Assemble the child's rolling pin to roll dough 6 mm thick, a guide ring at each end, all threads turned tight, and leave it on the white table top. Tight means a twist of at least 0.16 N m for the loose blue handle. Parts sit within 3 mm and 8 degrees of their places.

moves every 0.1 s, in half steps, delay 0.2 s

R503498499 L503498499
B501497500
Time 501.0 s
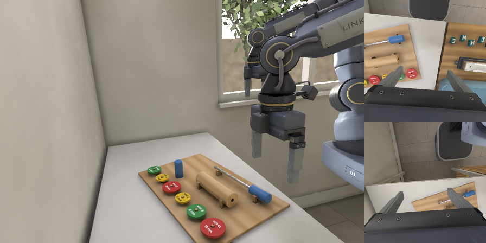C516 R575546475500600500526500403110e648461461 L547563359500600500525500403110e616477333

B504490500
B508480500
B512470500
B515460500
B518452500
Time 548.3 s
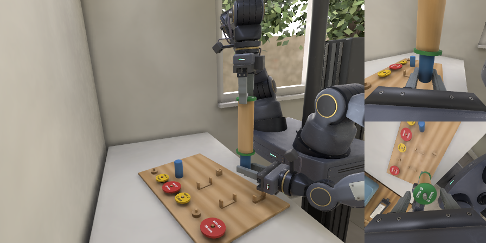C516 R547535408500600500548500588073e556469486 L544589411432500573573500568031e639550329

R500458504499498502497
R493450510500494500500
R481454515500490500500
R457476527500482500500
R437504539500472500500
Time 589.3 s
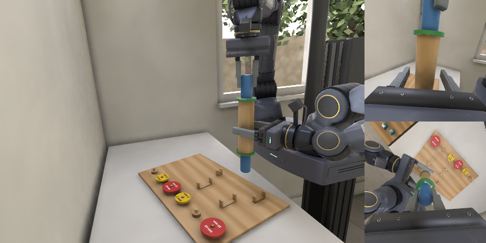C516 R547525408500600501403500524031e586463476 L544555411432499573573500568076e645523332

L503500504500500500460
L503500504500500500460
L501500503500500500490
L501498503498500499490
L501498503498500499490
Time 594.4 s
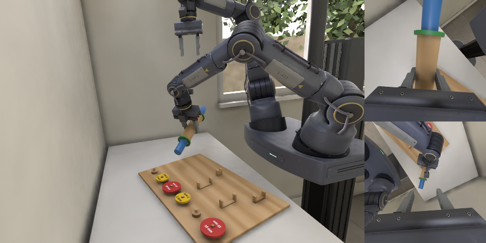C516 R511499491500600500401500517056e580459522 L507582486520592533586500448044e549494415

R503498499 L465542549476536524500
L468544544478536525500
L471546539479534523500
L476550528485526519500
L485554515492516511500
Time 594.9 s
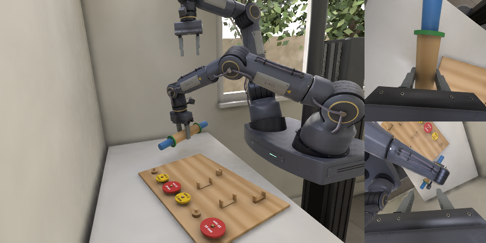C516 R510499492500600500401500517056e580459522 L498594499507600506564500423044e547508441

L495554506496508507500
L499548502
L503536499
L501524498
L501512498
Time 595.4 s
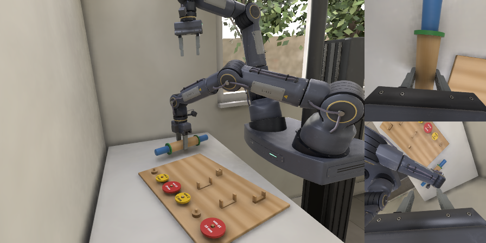C516 R510499491500600500401500517056e580459522 L495608502500600500555500417044e548519451

hold
L503498499
hold
hold
hold
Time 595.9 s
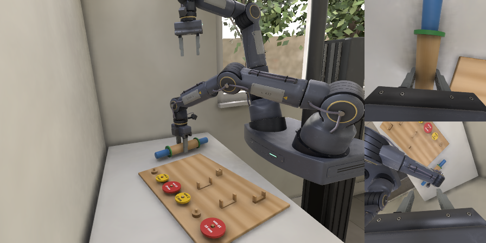C516 R511499491500600500401500517056e580459522 L495611502500600500555500417044e547522451

hold
R505498496 L505496496
R505498494
hold
hold
hold
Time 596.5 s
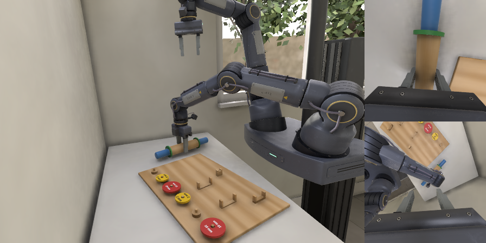C516 R511499491500600500401500517056e580459522 L496611502500600500555500417044e547521451

L501498498500500500524
hold
hold
hold
hold
hold
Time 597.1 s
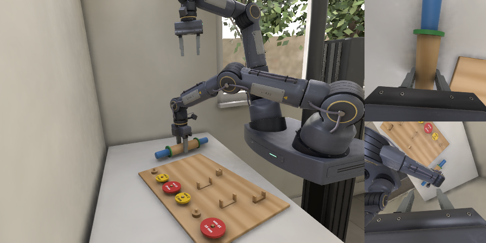C516 R511499491500600500401500517056e580459522 L495611502500600500555500417047e547521451

L503496499
L503490499
L503474499
L503450499
L503430499
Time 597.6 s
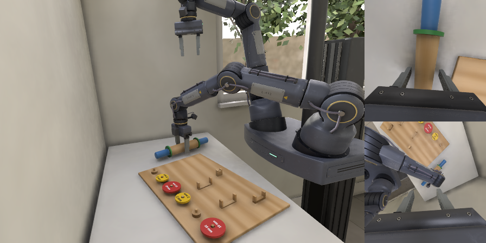C516 R511499491500600500401500517056e580459522 L495610502500600500555500417068e547521451

L504416497
L502416496e506466488
L501420498
L501436498
L503460499
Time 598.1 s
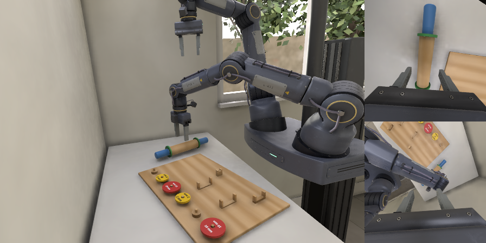C516 R511499491500600500401500517056e580459522 L496593502500600500555500417068e549511449

L503480499
L504492497
hold
L503498499
hold
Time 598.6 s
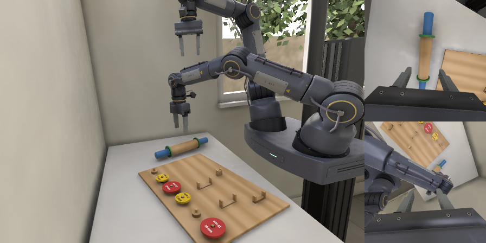C516 R511499491500600500401500517056e580459522 L495583502500600500555500417068e550508448

hold
hold
hold
hold
hold
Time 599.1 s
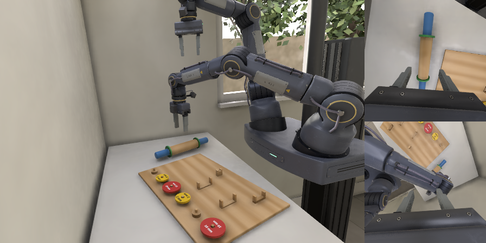C516 R511499491500600500401500517056e580459522 L495583502500600500555500417068e550508448

hold
hold
hold
hold
hold
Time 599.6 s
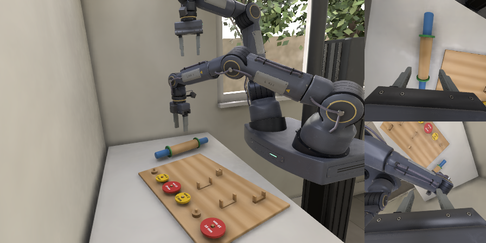C516 R511499491500600500401500517056e580459522 L495583502500600500555500417068e550508448

done
